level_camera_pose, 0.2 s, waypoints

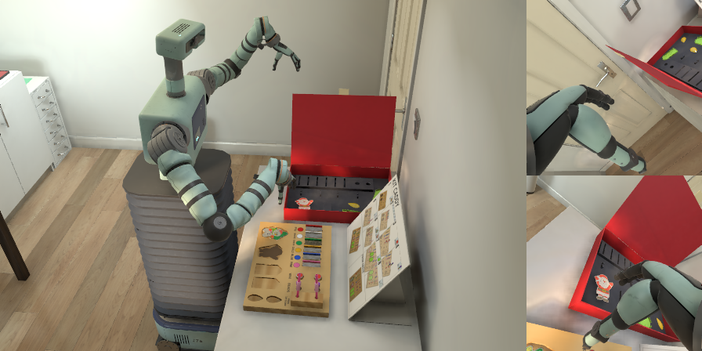R 39 1126 1414, 0 100 0, 46 0 89, 81, tips 13 -10 103, 18 89 104, 3 90 105. L 62 859 1930, 0 100 0, -99 0 13, 81, tips 13 11 103, 18 -89 104, 4 -89 105. Base. Camera 1266, -2 59 81, 100 4 0
R510781604500600500546500589081t500500500i500500500m500500500 L516715733500600500401500513081t500500500i500500500m500500500 B500500500

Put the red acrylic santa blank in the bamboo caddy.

R515783610500600501533499594081 L515715733500600500401500513081i499499500
